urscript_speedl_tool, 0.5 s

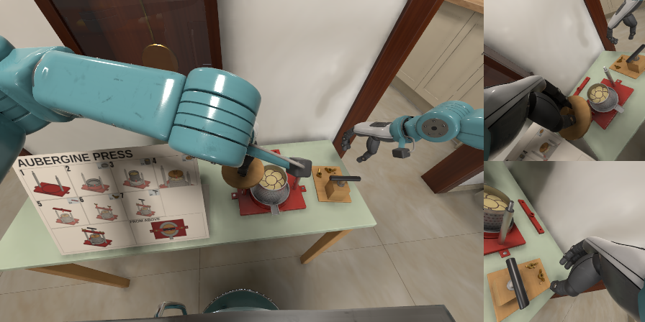R 342 450 386, 0 100 0, -47 0 88, 38, tips 15 20 125, 21 73 125, 4 74 125. L 4 307 233, -1 100 0, -13 0 -99, 14, tips 16 -30 124, 21 -59 125, 4 -60 125. Base. Head -2 52. Camera 602, 0 79 62, 100 0 0

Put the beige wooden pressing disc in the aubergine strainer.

speedl(in_tool([0.000, 0.000, 0.000, 0.00, 0.00, 0.00]), a=5) # right
rq_move(154) # right
set_thumb([0.000, 0.000, 0.000]) # right
set_index([0.000, 0.000, 0.000]) # right
set_middle([0.000, 0.000, 0.000]) # right
speedl(in_tool([0.000, 0.000, 0.000, 0.00, 0.00, 0.00]), a=5) # left
rq_move(253) # left
set_thumb([0.000, 0.000, 0.000]) # left
set_index([0.000, 0.000, 0.000]) # left
set_middle([0.000, 0.000, 0.000]) # left
set_base([-0.009, -0.023, -0.030])
set_head([0.00, 0.00])
